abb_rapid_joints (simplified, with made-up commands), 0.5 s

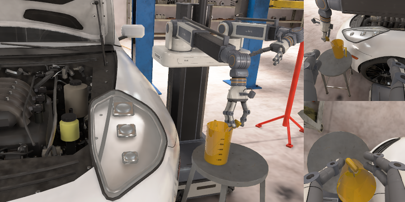R joints 2 87 274 -3 -70 75, 814 -206 858, 29 -6 -95, 22 -97 13, 36, tips 0 -27 146, 12 25 147, -12 25 147. L joints 17 93 22 65 -95 1, 521 85 1051, 20 -89 -42, -97 -22 1, 126, tips 0 75 145, 12 -74 147, -12 -74 147. Torso joints 625. Camera 1717 -826 1330, -90 26 -35, 27 96 4
T_ROB_R: MoveAbsJ [1.7,86.6,273.6,-3.4,-69.5,75.2], v10, fine, tool0;
T_ROB_R: g_MoveTo 35.6;
T_ROB_R: Set_thumb [0.0,-27.3,145.5];
T_ROB_R: Set_index [11.5,25.4,146.7];
T_ROB_R: Set_middle [-11.5,25.4,146.7];
T_ROB_L: MoveAbsJ [17.3,92.5,22.2,65.4,-95.3,1.2], v10, fine, tool0;
T_ROB_L: g_MoveTo 126.1;
T_ROB_L: Set_thumb [0.0,75.2,145.4];
T_ROB_L: Set_index [11.5,-74.1,146.5];
T_ROB_L: Set_middle [-11.5,-74.1,146.5];
Set_torso [624.7];

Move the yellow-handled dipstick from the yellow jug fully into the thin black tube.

T_ROB_R: MoveAbsJ [5.8,86.8,274.9,10.5,-72.4,56.6], v150, fine, tool0;
T_ROB_R: g_MoveTo 19.1;
T_ROB_R: Set_thumb [0.0,-15.4,141.9];
T_ROB_R: Set_index [11.5,16.2,144.4];
T_ROB_R: Set_middle [-11.5,16.2,144.4];
